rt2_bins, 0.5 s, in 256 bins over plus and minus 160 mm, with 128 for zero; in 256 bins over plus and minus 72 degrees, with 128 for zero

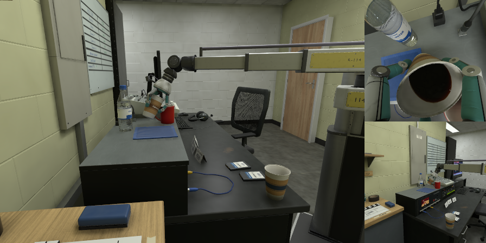R 519 -854 103, 44 -27 -86, -90 -13 -42, 67, tips 0 -39 147, 40 23 146, -34 20 147. Camera 1225 -90 270, -76 -61 -23, -63 78 -1

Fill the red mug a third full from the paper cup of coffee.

0 127 128 128 127 128 127 161 128 129 128 127 128 128 128 128 128
